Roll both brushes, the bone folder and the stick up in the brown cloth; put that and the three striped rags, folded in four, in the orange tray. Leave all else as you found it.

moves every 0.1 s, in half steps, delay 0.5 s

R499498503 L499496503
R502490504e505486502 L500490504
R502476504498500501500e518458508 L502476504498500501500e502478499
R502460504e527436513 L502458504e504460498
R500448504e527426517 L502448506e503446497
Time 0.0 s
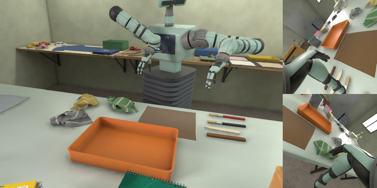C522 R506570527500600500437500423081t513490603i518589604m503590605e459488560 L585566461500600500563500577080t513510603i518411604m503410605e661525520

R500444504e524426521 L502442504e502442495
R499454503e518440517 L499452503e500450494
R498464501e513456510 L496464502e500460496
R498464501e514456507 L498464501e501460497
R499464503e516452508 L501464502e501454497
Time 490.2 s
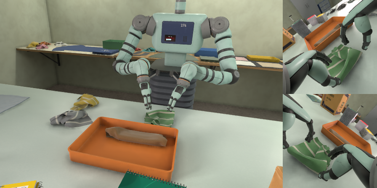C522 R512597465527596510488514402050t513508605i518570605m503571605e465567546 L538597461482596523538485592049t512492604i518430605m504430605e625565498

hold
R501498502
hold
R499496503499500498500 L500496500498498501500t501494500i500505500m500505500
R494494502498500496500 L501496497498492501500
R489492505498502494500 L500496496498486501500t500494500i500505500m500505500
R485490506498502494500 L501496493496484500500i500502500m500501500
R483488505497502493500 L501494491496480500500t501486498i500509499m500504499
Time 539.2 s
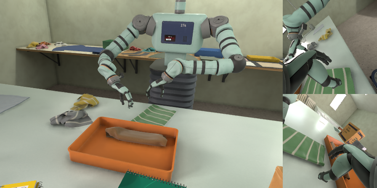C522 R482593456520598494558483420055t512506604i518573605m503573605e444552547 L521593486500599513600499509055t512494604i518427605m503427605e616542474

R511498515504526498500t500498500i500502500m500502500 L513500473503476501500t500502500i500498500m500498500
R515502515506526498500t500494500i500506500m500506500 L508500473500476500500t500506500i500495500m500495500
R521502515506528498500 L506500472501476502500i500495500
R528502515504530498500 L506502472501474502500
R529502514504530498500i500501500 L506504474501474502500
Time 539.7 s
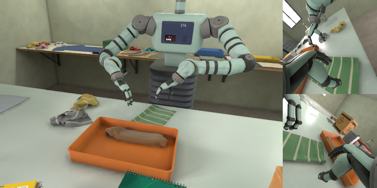C522 R484592461519598496537489408055t512506604i518573605m503573605e442552552 L531592475494598516594500533055t512494604i518427605m503427605e629542475

R534504514504530498500 L506504472501474502500
R535504512504532498500 L504506472501474502500
R537506511504532498500 L504506472501476502500
R539506510504530498500 L503504475500476500500
R536506509504526498500 L502506478500478500500
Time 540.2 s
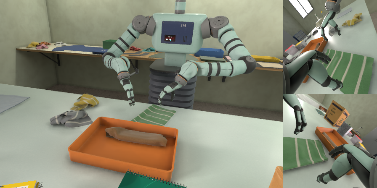C522 R489593465520598495510493401066t512500604i518579605m503579605e446557557 L532593467489598516584500555065t512500604i518422605m503422605e631544478

R534504510504524498500 L502504478501480502500
R530504509502522499500 L501504482500482500500
R526504506502520499500 L501504487500486500500
R521502504502514499500 L500502489498490501500
R515502505502510499500 L500500494500492500500
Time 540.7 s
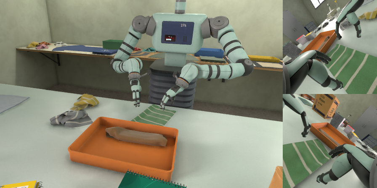C522 R498595467521598493481497402066t512500604i518579605m503579605e459567558 L533595459484598515568500573066t512500604i518422605m503422605e630548480

R508500503500506500500 L499500498500496500500
hold
hold
hold
hold
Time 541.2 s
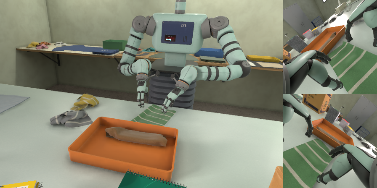C522 R505596469521597492464500407066t512500604i518579605m503579605e472573559 L533597454482597513558500582066t512500604i518422605m503422605e628551482

hold
R501498502
L499496503
R499498503
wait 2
R503506501497502499500 L496506502499500503500
R506514500497506499500 L493514503500500504500
R506520500497508497500 L491520504500500504500
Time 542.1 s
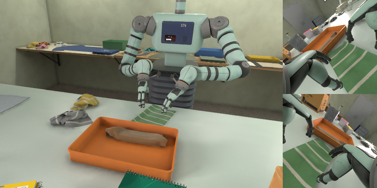C522 R506597469520597491462499407066t512500604i518579605m503579605e473574559 L533597454482597513557500582066t512500604i518422605m503422605e628551482

R504524500495508498500 L491524504498498505500
R504526500495506498500 L493526503498498505500
R503526501497504499500 L496526502
R501526502 L499526503
R501526502 L499526503
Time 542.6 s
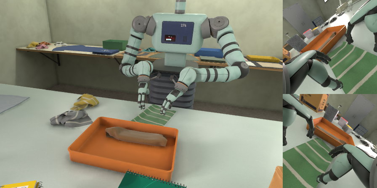C522 R507599469521597489459499409066t512500604i518579605m503579605e474574560 L531599454480597513557501582066t512500604i518422605m503422605e627552483

R500522500 L501522502
R501516502 L501516502
R501506502 L501508502
hold
hold
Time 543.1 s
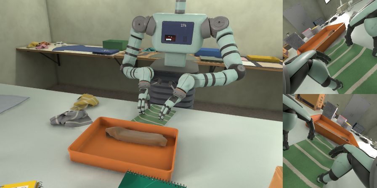C522 R507607468522597486456497410066t512500604i518579605m503579605e476575562 L530607455477597512556503583066t512500604i518422605m503422605e625556486

R501498502
R501500502 L501498502
L501500502
R501500502
R500500500 L499500503
R502500499
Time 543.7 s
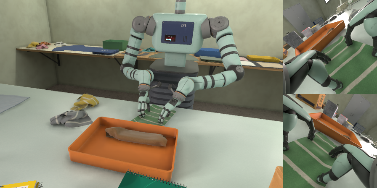C522 R507611468522597486456497410066t512500604i518579605m503579605e476575562 L530611455477597512556503583066t512500604i518422605m503422605e624557488

R503500501
R501502502
L501502502t501500501m500500501
Rm500499500
hold
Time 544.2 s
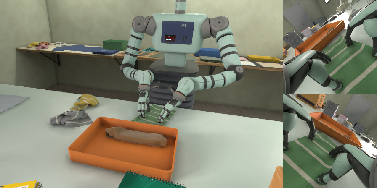C522 R507611468522597486456497410066t512500604i518579605m503579605e476575562 L530611455477597511556504583066t512500604i518422605m503422605e624558488

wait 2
Rt500507501i500496501m500497501 Lt500497500i500503500m500503500
Rt501523499i500486500m500492500 Lt500487501i500510501m500505500
Rt502536495i499477499m500487499 Lt501472498i500520499m500510499
Rt502537491i499476496m500485498 Lt502461493i499526497m500515499
Ri500481495m500484498 L500502500t501469492i499520496m500514498
Rt500507498i500490498m500488500 Li500515496m500516498
R501498502t499495503i500499500 Lt499500500i500506499m500511500
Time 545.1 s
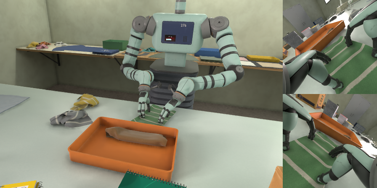C522 R507612468521597486456497410065t513500604i518578605m504579605e476575562 L530611455477597511556504583065t513500605i518422605m503422605e624558488

Rt499492504i500501501m500498501 Lt499505502i500502501m500505501
Rt499485504i500510502m500506501 Lt498514504i500491502m500494502
Rt499476504i501518503m499513502 Lt498524504i501480503m500485502
Rt499476502i501519501m499515501 Lt499525503i501478502m500483502
Rt499482501m499514501 Lt500518501m499484501
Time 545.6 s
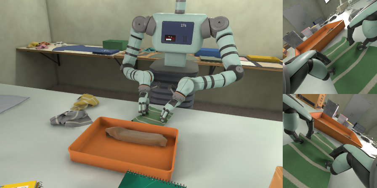C522 R507612468522597486456497410005t515538599i517552603m504559603e476575562 L530611455477597512556503583005t515463599i517449603m504440603e624558488

Rt499488500m500511501 Lt500513499m499488500
Rt499492499i500502500m500508501 Lt500510499m499490500
Rt499494499
Lt499505500
Rt500501500i500498500 Lt499499501m500498501
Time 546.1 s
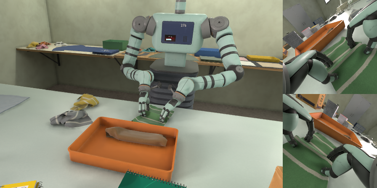C522 R508611468522597486456497410039t513515605i518567606m504566604e476575562 L530611455477597511556504583037t513484605i518434606m504435605e624558488

Rt501513500i499492500m500496500 Lt500487500i499506500m500504501
Rt501524499i499486499m500492500 Lt501475498i499514499m500508500
Rt502529496i499483498m500489499 Lt502466493i499520497m500512499
Rt501518497i500489498m500490499 Lt501477495m500513499
Rt500506499i500494499m500491500 Lt500491497m500511499
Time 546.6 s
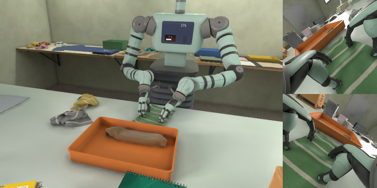C522 R508611468521597486456497410059t513503604i518573605m504576605e476575562 L530611455477597511556504583057t513496604i518427606m503425604e624558488

Rt499498500i500499500m500495500 Lt499502501i500501500m500506500
Rt499490502i500506501m500501501 Lt499512504i501493502m500498501
Rt499483503i501513502m499506502 Lt499521504i501486502m500491502
Rt499482502i501514501m499507501 Lt499522503i501485502m500490502
Rm499507501 Lt499516501m500490501
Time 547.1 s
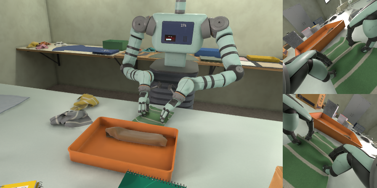C522 R507612468521597486456497410020t514529602i517556604m504566604e476575562 L530611455477597511556504583013t515466600i517446604m504435604e624558488

Rt500491500i500504500m500507501 Lt499511500i500495500m500492501
Rt500494500 Lt499508500m499493501
hold
Rm500504501
hold
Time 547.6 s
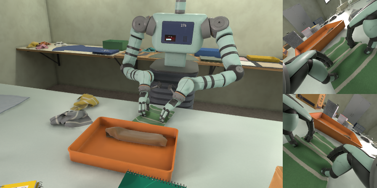C522 R508611468521597486456497410037t513516604i518566605m504565605e476575562 L530611455477597511556504583034t513482604i518435605m504436604e624558488

Rt500501500i500499500m500501500 Lt500495500i500503500m500504501
Rt500516499i500490500m500495500 Lt501485499i500509499m500504500
Rt502530494i499481497m500490498 Lt502471495i499518497m500509499
Rt503539488i499476494m500485497 Lt503462488i499525494m500515497
Rt503531488i499479493m500485497 Lt503469488i499521494m500516497
Rt501513495i500489497m500489499 Lt501486494i500511496m500512498
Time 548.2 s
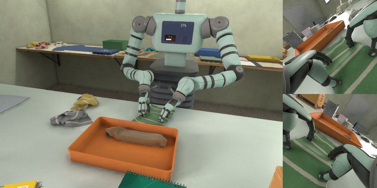C522 R508611468521597486456497410051t513507604i518570605m504571605e476575562 L530611455477597511556504583052t513494604i518430605m503428605e624558488

Rt500505499i500493498m500495500 Lt500494498i500508498m500505500
Rt499495502i500499500m500500501 Lt499504502i500501500m500499501
Rt498484505i500508502m499505502 Lt498516505i500493502m500495502
Rt498481505i501511503m499506502 Lt498520505i500490502m500493502
Rt499484504m499506502 Lt499518504i500490502m500493503
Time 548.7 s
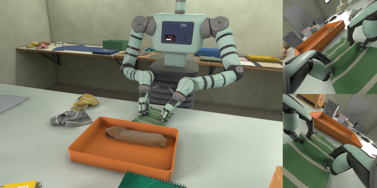C522 R507612468522597486456497410003t515538598i517550602m504557602e476575562 L530611455477597511556504583003t515462598i517450603m504443603e624558488

Rm500506502 Lt500509502i500495501m500493503
Ri500501500m500506502 Lt500504501
Lm499494502
Rm500505502
Rt499498500
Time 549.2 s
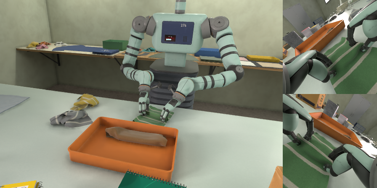C522 R508612468522597486456497410013t513529602i517554604m504556603e476575562 L530611455477597512556503583012t513470602i517446604m504445603e624558488

Rt500502500i500499500m500502501 Lt500493499i500505499m500500501
Rt501516497i500490498m500497500 Lt501479494i500514496m500506498
Rt502529490i499482494m500492497 Lt503467487i500521493m500511497
Rt504535484i499477491m500488496 Lt504469485i499520492m500512496
Rt502520491i499487495m500491498 Lt502485494i499510497m500507499
R501498502t503519490i500486495m500492498 Lt502483492i500514495m500506499
Rt502519491 Lt502484493i501514495
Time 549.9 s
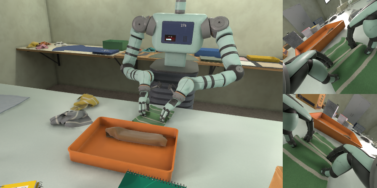C522 R507611468521597486456497410030t513518605i518560605m504560605e476575562 L530611455477597511556504583029t513482605i517440605m503440605e624558488

Rt503522488i500483493m500491497 Lt503479488i500518492m501508497
Rt503523487i498482492m500490497 Lt502479489i498517493
Rt502524486i496481491 Lt503477487i500520491m500509497
Rm500489496 Lt504476487
Rt503525485i496480491m500489496 L502500499500500500500t504475486i502521491m500509497
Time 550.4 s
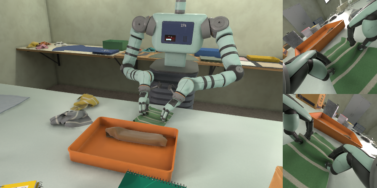C522 R507612468522597486456497410002t514536601i517549603m504553603e476575562 L530611455477597512556504583001t514464600i517450603m503449603e624558488

Li502521490
Lt504475485i501522489m501509496
Rt503527485i497480490m500489496 Lt503474484i499523489m501509496
Rt503527484
Ri498479489m500489495
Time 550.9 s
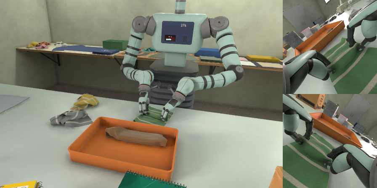C522 R508611468522597486456497410001t515536601i520549604m504552604e476575562 L530611455477597512556504583000t513463601i515451604m503451603e624558488

Rt504527484i499478489 Lt503473484m501509496
Rm501489495
Lm501509496
hold
Li499524488
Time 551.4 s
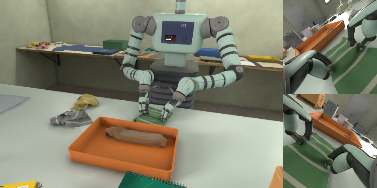C522 R508611468522597486456497410000t513536602i516549604m503550604e476575562 L530611455477597512556504583000t515464602i517451605m503453603e624558488

Lt502472483
R501496502 L501494502
R501482502t504528484 L501482502
R501468502i498478489 L501468502i499524488m501510495
R501456502 L501456502t503472483
R500448500498500501500t504528483i498477488m499488494 L501448502
R500446500 L501446502498500501500
R499444498496498502500e500498485 L502444499496498502500
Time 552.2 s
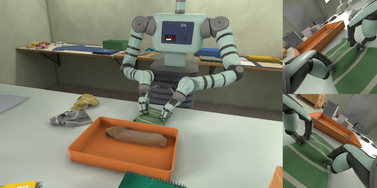C522 R507611468522597486456497410000t514536602i518549605m505550605e476575562 L530611455477597512556504583000t515463602i517451605m503454604e624558488

R500440494493496505500e495496483 L503440497493498503500
R500440494492496506500e497496482 L500438496492496506500m499510495
R499442492490496506500 L502442495492494506500
R499448487490494506500 L503448492489494505500
R499456483489492505500 L502456488487494505500t502471483
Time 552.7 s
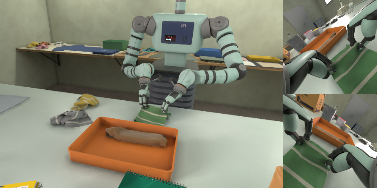C522 R507600468522597485456496410000t513537602i518549605m503550605e477575561 L530599455476597511556504583000t516464602i518451605m505454604e626555485

R496460476487492505500 L501460482488492507500e502494495
R494462466485492506500 L500462474486492508500i498525487
R493466457483492507500 L499466466483492507500t502471482m500509495
R493468451482490508500 L496470458483490507500
R494472448482490508500e470476463 L495472457483490507500
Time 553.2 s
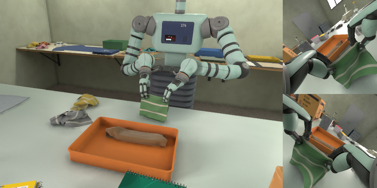C522 R507586465518596479459488409000t513537602i518549605m503550605e476574557 L530585453473596503553512584000t516463602i518451605m504455604e628553484

R493476447483492507500 L496476454482490508500
R491482447483492507500 L496482454483492507500
R492488449483494507500 L495488457485494506500
R493494451484494504500 L495492457484494504500
R492496449486494503500 L494494455484494504500e488494492
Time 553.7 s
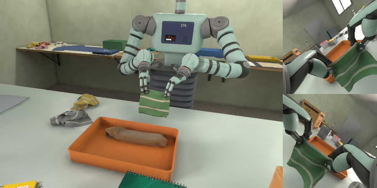C522 R506575454514593466469472409000t513537602i518549605m503550605e471571548 L530575443466593487544528585000t516462602i518450606m504456603e628552483

R491496445484496504500 L495494450485496506500i498527486
R489496442484496504500 L493496447485496506500
R491496441484496504500 L492496445484494504500
R491496441486496503500e498476464 L493496447486494503500
R491496445486496503500 L492496449487496505500
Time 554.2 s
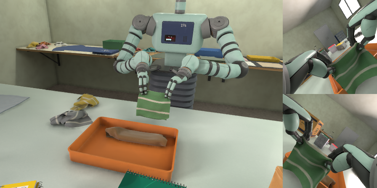C522 R503571438511588454478457413000t514537602i518549605m503550605e467565540 L528571430463588471536543583000t516462602i518450606m504456603e625551482

R489496448486496503500 L491494452486496503500
R492498454488496503500 L494496455488496503500
R492498460490498502500 L495496461491498504500e475490491
R495496467492498501500 L496496469493498503500e479490491
R496496476 L497496477
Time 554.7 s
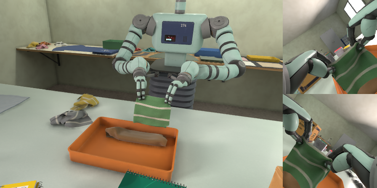C522 R501571421510582443483445418000t514537602i518549605m503550605e466560530 L526570414461582458530555578000t516462602i518450606m504456603e619550480

R497498488498500501500 L499496487496498502500
R498496496498500501500
L501496502
hold
R502498504
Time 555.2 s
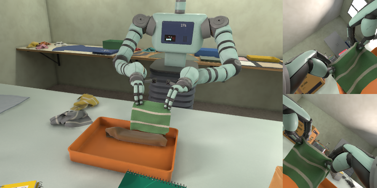C522 R498570408510576436487437423000t514538602i518549605m503550605e469556523 L524570402460576449527563573000t516462602i518450606m504456603e613548478

hold
hold
R501496502
hold
hold
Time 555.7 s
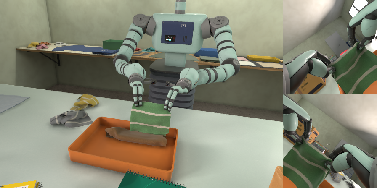C522 R498570406510575435487436424000t514538602i518549605m503550605e470555521 L523570400460575448526564572000t516461602i518450606m504456603e611548478

hold
hold
hold
hold
hold
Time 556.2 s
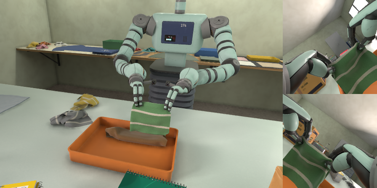C522 R498570406510575435487436424000t514538602i518549605m503550605e470555521 L523570400460575448526564572000t516461602i518450606m504456603e611548478

B506496500
B515490500
B521487500
B518489500
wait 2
L516484517498500501500
hold
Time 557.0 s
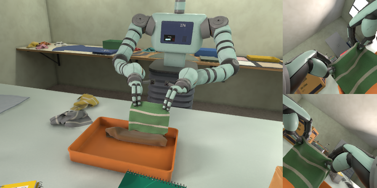C522 R495570404509575435488436424000t514538602i518549605m503550605e467555519 L521569397459575448525564572000t516461602i518450606m504456603e608548475

hold
hold
hold
hold
L505492507
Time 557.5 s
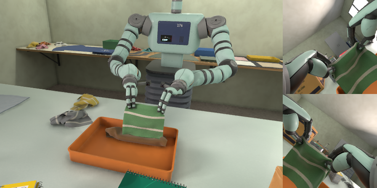C522 R492569401510575435488436424000t514538602i518549605m503550605e463555516 L518569395460575447526564572000t516461602i518450606m504457603e605548471

hold
hold
hold
hold
hold
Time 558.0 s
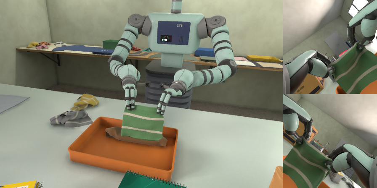C522 R491571400510575435487436424000t514538602i518549605m503550605e463555515 L516570393460575448526564572000t516461602i518450606m504457603e605548471

hold
R502494504 L502494504
Re495508493 Le501506493
R501494502e490516491 L501494502e504514488
Re487522490 Le505520485
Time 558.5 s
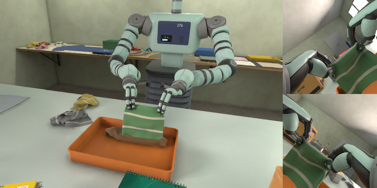C522 R491570400510575435487436424000t514538602i518549605m503550605e463555515 L517570393460575448526564572000t516461602i518450606m504457603e605548471

Re487524490 Le507522484
Re487528488 Le506526482
Re483530485 Le507528480
Re483532485 Le506530478
Re487534484 Le504532479
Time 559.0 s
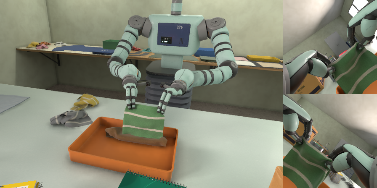C522 R492570400510575435487436424000t514538602i518549605m503550605e462557515 L517570394460575448526564572000t516461602i518450606m504457603e606549470

Re486534482 Le504532479
Re488534481 Le502530478
Re489532483 L501496502e502530480
R499496503e491526484 Le499526481
Re494522485 Le498522486
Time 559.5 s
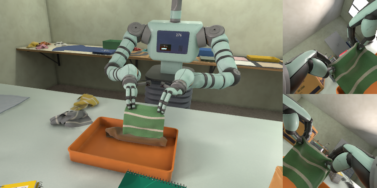C522 R491570400510575435487436424000t514538602i518549605m503550605e458565512 L517570394460575448526564572000t516461602i518450606m504457603e608557466

Re497516488 L501498502e497516488
R501498502 Le499510492
hold
hold
hold
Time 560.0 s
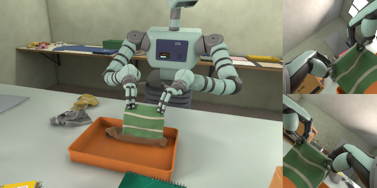C522 R491570400510576435487436424000t514538602i518549605m503550605e454574508 L517570394460575448526564572000t516461602i518450606m504457603e609566460

hold
hold
R500500494498500501500 L500500494498500501500
R500500485496500502500 L500498485496500502500
R500498478494500502500 L502498478494500502500
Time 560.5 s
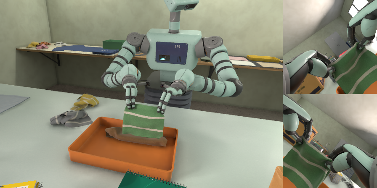C522 R491570400510575435487436424000t514538602i518549605m503550605e454577506 L517570394460575448526564572000t516461602i518450606m504457603e609568458

R499498472494500500500 L501500471494500500500
R499500466492500501500 L500500468492500501500
R498500464491500504500 L498500464491500504500
R498502464491500504500 L499502461491500504500
R497502462490500502500 L499502461490500502500
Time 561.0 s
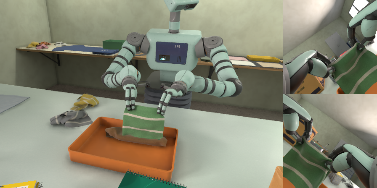C522 R491570397509574434488435425000t514538602i518549605m503550605e454577505 L517570391459574447526565571000t516461602i518450606m504457603e609568458

R497500460490500502500 L499502461490500502500
R496502463490500502500 L499502461491498504500
R495502467490500502500 L499502466491498504500
R496504469490500502500 L498504468490500502500
R493510468490500502500 L498510468490500502500e468498500
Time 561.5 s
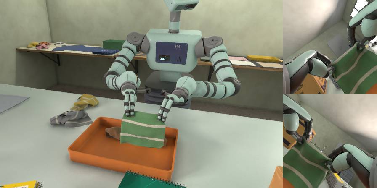C522 R491571388508570429489430430000t514538602i518549605m503550605e459575501 L516571381458570442525570567000t516461602i518450606m504457603e606567457

R493518468490502502500 L498518468491500504500
R496524474491502504500m501488494 L498526473493500503500
R497530482493500503500 L499532481494498500500
R498536494498500501500 L500536494
R500536506i499475488 L502536506500500500500
